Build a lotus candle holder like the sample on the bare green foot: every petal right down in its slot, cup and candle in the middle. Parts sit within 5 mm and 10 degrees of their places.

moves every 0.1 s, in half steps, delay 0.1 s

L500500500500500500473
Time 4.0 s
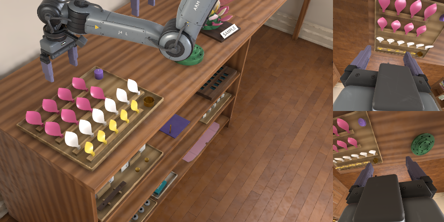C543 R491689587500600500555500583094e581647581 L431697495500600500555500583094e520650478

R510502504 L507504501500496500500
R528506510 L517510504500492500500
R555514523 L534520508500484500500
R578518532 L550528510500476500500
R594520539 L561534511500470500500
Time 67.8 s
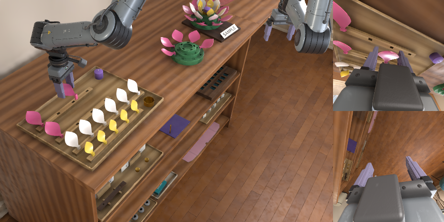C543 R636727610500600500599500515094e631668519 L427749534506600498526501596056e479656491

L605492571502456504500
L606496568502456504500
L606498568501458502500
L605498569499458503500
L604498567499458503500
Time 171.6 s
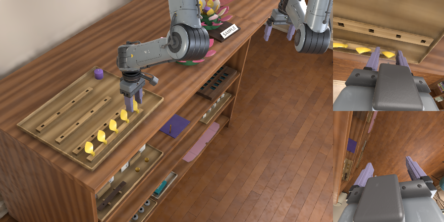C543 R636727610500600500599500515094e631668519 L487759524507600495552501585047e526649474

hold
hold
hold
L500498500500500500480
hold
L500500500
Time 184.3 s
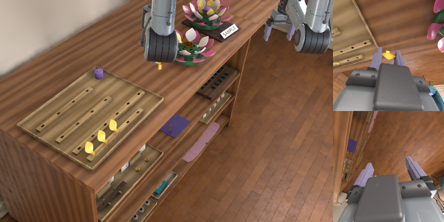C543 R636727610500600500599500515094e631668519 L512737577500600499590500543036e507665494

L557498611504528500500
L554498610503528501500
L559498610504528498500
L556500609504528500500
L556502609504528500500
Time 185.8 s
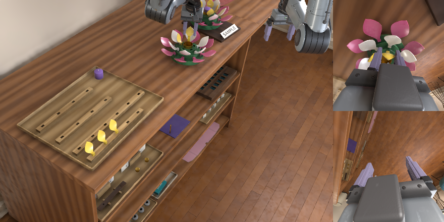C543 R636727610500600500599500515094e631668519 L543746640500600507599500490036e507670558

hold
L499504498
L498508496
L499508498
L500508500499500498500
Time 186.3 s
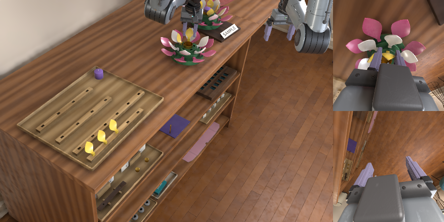C543 R636727610500600500599500515094e631668519 L543748639500600507599500490036e507670558

L498508501496500500500
L500510500494500500500
L501512502494500500500
L500512500494500500500
L500510500
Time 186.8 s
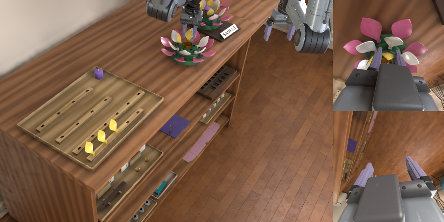C543 R636727610500600500599500515094e631668519 L543750639500600502599500490036e509669561

L500506500
L500504500
hold
hold
hold
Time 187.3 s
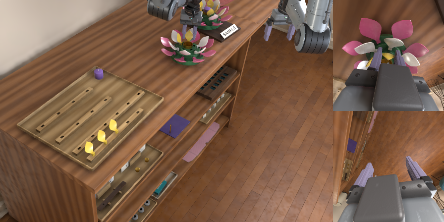C543 R636727610500600500599500515094e631668519 L543751640500600501599500490036e509669562

L499502498500500500511
hold
hold
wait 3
L501490502
L500472500
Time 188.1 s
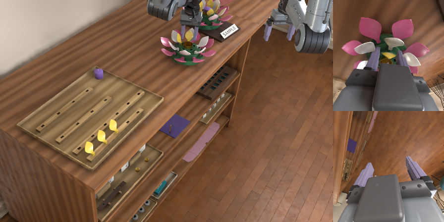C543 R636727610500600500599500515094e631668519 L543751639500600501599500490047e509669561

L495452489500498500500
L486434471500494500500
L471440445498488501500
L456466414496480502500
L446492397496476502500
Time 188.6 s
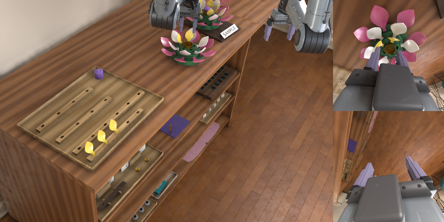C543 R636727610500600500599500515094e631668519 L537737628500600501600500499047e511673544

L442508392498476501500
L443516394497476499500
L444524396496476500500
L445526395496476502500
L444526396498478501500
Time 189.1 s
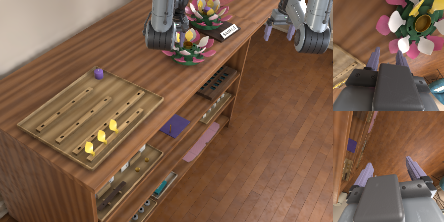C543 R636727610500600500599500515094e631668519 L522741599500600498598500522047e507672514

L445524395497478499500
L446518397497476499500
L446512397497476499500e491460411
L445506395498476501500e499454414
L444502396498476501500e515452416
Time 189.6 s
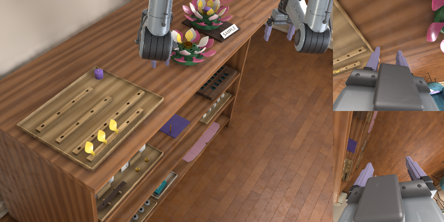C543 R636727610500600500599500515094e631668519 L507745570502600497590500543047e505662488

L445500395497476499500e528450426
L445500395497478499500
L445502395497478499500
L445502395497476499500
L445502395497476499500
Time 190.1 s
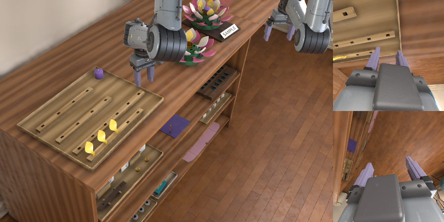C543 R636727609500600500599500515094e631668519 L492746540504600495578500562047e514648471

L445502395499476498500
L444502396499476498500
L445504395497476499500e497466471
L446506397497476499500e493472477
L448506407497480499500e513492495
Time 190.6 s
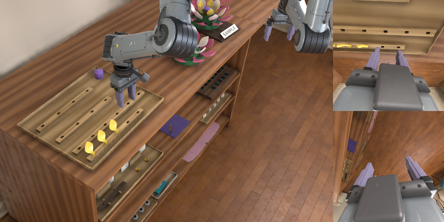C543 R636727610500600500599500515094e631668519 L477747511507600495562500578047e516639464

L456508421499482498500e531512511
L472510442500486500500e526516515
L482512462498492501500
L490510480498496501500
hold
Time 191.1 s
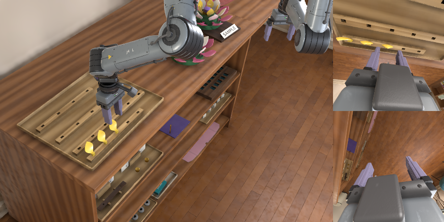C543 R636727610500600500599500515094e631668519 L470749497508600495553500585047e520641466

hold
hold
L498514501
L498530501500498500500
L500540500
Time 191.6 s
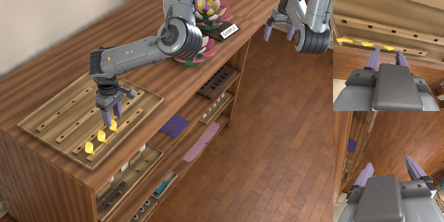C543 R636727610500600500599500515094e631668519 L469752497508600495552500585047e520643467

L502542499499498503500
L500534500
L501522502500500500500
L498510501
hold
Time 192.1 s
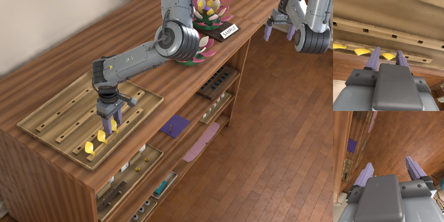C543 R636727610500600500599500515094e631668519 L469760497507600495552501586047e518646469

hold
hold
L500500500500500500480
hold
hold
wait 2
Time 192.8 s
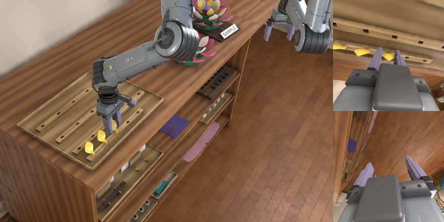C543 R636727610500600500599500515094e631668519 L469760497507600495552501586036e518646469

hold
L500496500
L500482500
L502462504
L514442524501492502500
L527432549501484502500
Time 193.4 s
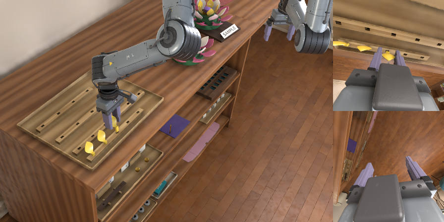C543 R636727609500600500599500515094e631668519 L470752499506600495550501587036e522643467

L540442576501476502500
L550456594501470502500
L555468605503468501500e535518527
L557476606503466503500e507506512
L555482605502466504500e501508508
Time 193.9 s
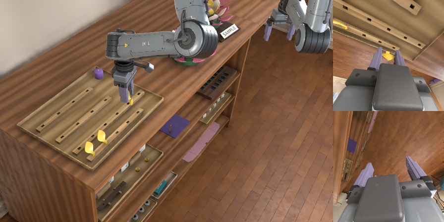C543 R636727610500600500599500515094e631668519 L484740524505600498524501597036e531645472

L556486604502466504500e502516516
L559490610502466504500e504520520
L556492609502466504500e483520516
L556492609502466504500e448524511
L555492607502466504500
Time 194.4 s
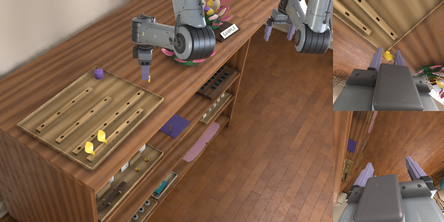C543 R636727610500600500599500515094e631668519 L499738554502600500491501600036e527651476

L556494604502466504500
L556498604499466503500
L558500604499466503500
L559498605499466503500
L556498604499466503500
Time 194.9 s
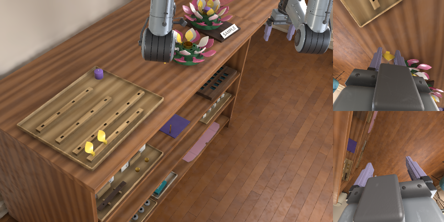C543 R636727610500600500599500515094e631668519 L514737583498600499459500591036e504666495

L557500606499466503500
L559504605499466503500
L556506602499468503500
L552510593499470503500
L544514579499474503500
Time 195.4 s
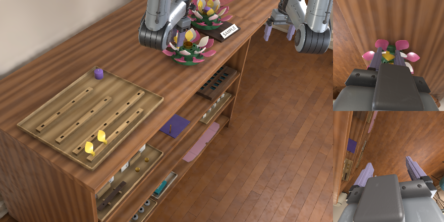C543 R636727610500600500599500515094e631668519 L529738611496600496433500574036e505674527

L530524557500482500500
L518534534500490500500
L510534513500496500500
L502524506
L500512500
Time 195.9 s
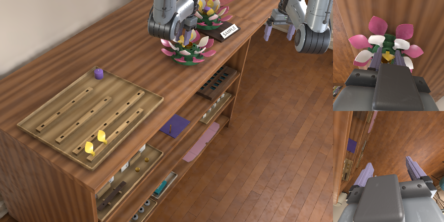C543 R636727610500600500599500515094e631668519 L534746620496600495426500567036e511674538

hold
hold
hold
L500504500500498500500
L500508500
L501508502
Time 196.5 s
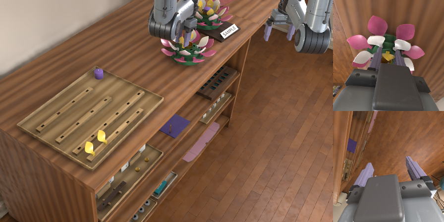C543 R636727610500600500599500515094e631668519 L534747620496600495425500567036e512674538

L501506502
L500508500504500498500
L499510498507500495500
L499514498505500496500
L500516500503500497500
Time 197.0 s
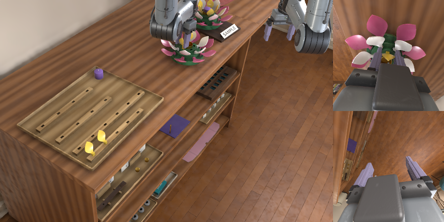C543 R636727609500600500599500515094e631668519 L534749619498600498425500567036e513674536

L503518501
L503516501
hold
L500500500
hold
hold
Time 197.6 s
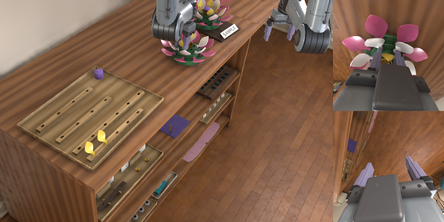C543 R636727610500600500599500515094e631668519 L534751620499600499425500567036e514674536

L500500500500500500511
hold
hold
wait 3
L500490500
L500472500
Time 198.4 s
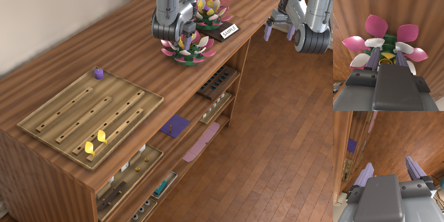C543 R636727610500600500599500515094e631668519 L534751620499600499425500566047e514674535

L492452486500504500500
L480436463502512499500
L463444433502520499500
L448470407500526500500
L443496394499530498500
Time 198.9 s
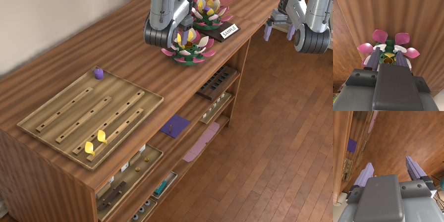C543 R636727610500600500599500515094e631669519 L527738606499600500435499576047e506673519

L441512390501532497500
L442520392501532497500
L440524393499532498500e522456398
L441526395500532500500e527452409
L440524393502530499500e540452418
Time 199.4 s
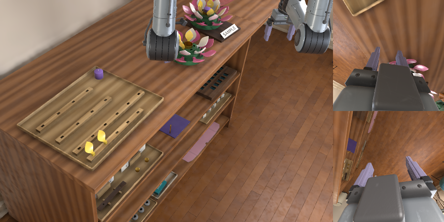C543 R636727610500600500599500515094e631668519 L511743577502600501462500592047e511662489

L444520391501530497500e551452431
L442512392499532498500e551454446
L440504393499532498500e543458458
L440502393501532497500e523462462
L441502390501532497500e499464461
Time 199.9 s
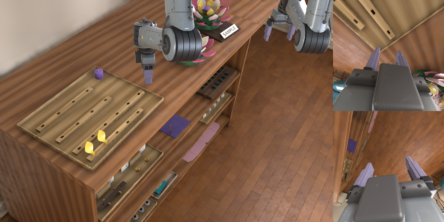C543 R636727610500600500599500515094e631668519 L495745547504600501491499600047e523650474

L441502390499532498500e476462458
L441502390499530498500e461456458
L440500393498530496500
L439502391498532496500e459456465
L440504393499532498500e494474481
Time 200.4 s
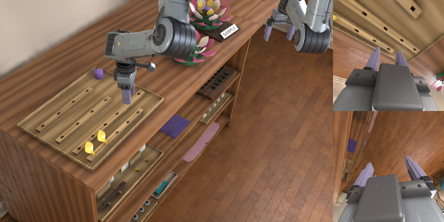C543 R636727610500600500599500515094e631668519 L479746516507600499521500598047e514638463

L440504393499532498500e523496497
L443504394499532498500e528514510
L446506401497528499500e519518514
L455508413497524499500e505516513
L465510437497518499500e495512509
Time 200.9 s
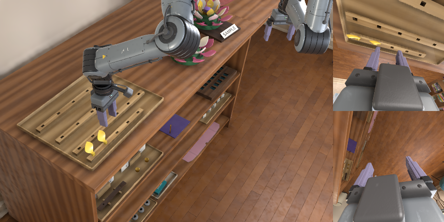C543 R636727610500600500599500515094e631668519 L464747488508600496548500588047e518640464

L479514461498512501500e489506505
L488512481500506500500e489502500
hold
hold
hold
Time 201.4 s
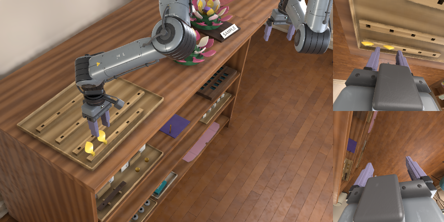C543 R636727610500600500599500515094e631668519 L461749483508600496553500585047e516641465

hold
L500514500498500501500
L500528500
L500538500499498503500
L500542500
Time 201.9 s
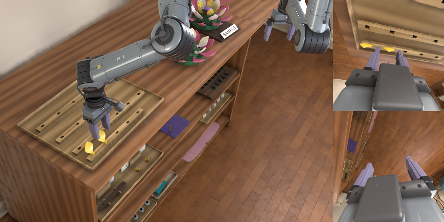C543 R636727610500600500599500515094e631668519 L461755482507600495552501585047e516643466

L502534499
L500520500
L498510501
hold
hold
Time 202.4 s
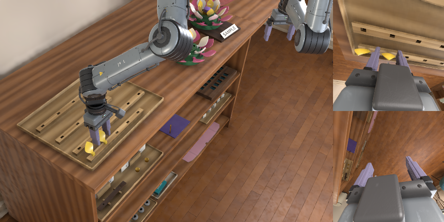C543 R636727610500600500599500515094e631668519 L461760483507600495552501586047e514645468

hold
L502500499500500500480
hold
hold
hold
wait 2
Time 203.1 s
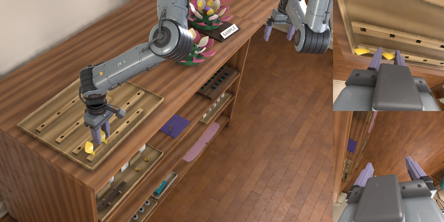C543 R636727610500600500599500515094e631668519 L461760482507600495552501586036e515645468

L500488500
L500470500
L508450514500506500500
L524432538500518500500e535476485
L542430565503530501500e556490500
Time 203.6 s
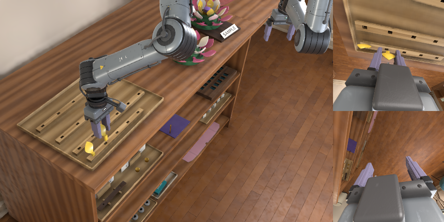C543 R636727609500600500599500515094e631668519 L463749486506600494557502582036e519641465

L555444585503540501500e558496508
L560460598503546501500
L563470604503548501500
L565478605503548501500
L566482607503550501500
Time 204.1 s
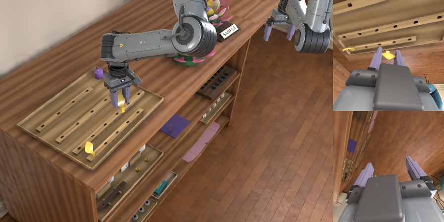C543 R636727610500600500599500515094e631668519 L479738513502600495586501551036e530640467

L568486606504550500500
L566488607504548500500
L566490607504548500500
L566490607504550500500
L568492606504550498500
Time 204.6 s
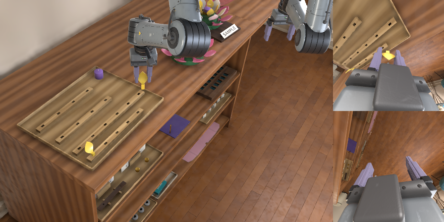C543 R636727610500600500599500515094e631668519 L497735542499600497600501506036e520643467

L568494606504550498500
L568496606504548498500
L568498606504548498500
L571498607503550497500
L571498607503550497500
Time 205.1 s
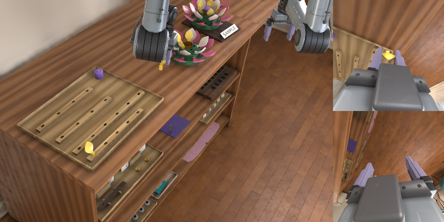C543 R636727610500600500599500515094e631668519 L516734572500600501592501460036e502660486

L571500607503548497500
L568500606502548499500
L568500606503550497500
L568500606503550497500
L570504605503548497500
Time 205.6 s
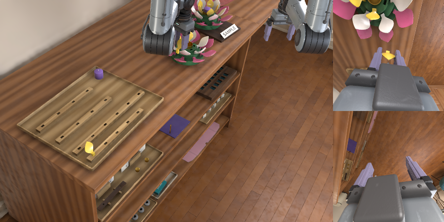C543 R636727610500600500599500515094e631668519 L535734601503600502563500422036e509673516

L567508604501548497500
L562514598501546497500
L558522588503540497500
L546530570501532497500
L531538548501524497500
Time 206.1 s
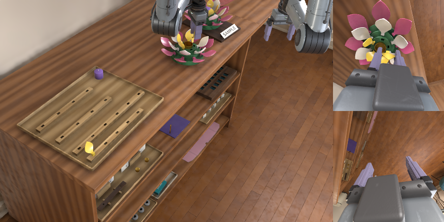C543 R636727610500600500599500515094e631668519 L551739627505600501527500404036e513673547

L518538527501514497500
L506532510
L500522500
hold
hold
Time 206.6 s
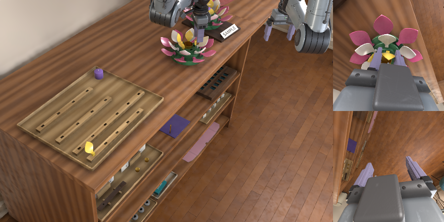C543 R636727609500600500599500515094e631668519 L553746630506600501521500402036e511671554

hold
hold
L498504501
L496508502
L496508502
L498506501
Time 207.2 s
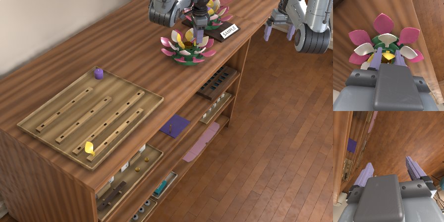C543 R636727610500600500599500515094e631668519 L553748630506600501521500402036e510671554

L500508500499500503500
L502510499499500507500
L502512499499500507500
L500512500500500504500
L498510501499500503500
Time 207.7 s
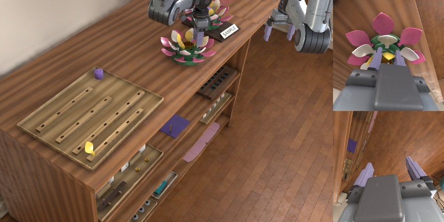C543 R636727610500600500599500515094e631668519 L553750630502600500521500402036e510670557

L500506500
L500504500
hold
hold
L500502500500500500511
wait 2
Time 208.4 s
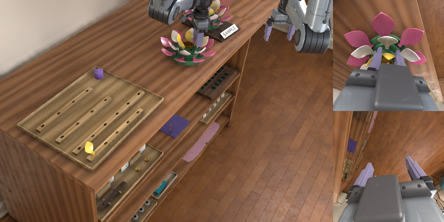C543 R636727610500600500599500515094e631668519 L553751631501600500521500402036e510670558

hold
hold
hold
L500488500
L500472500
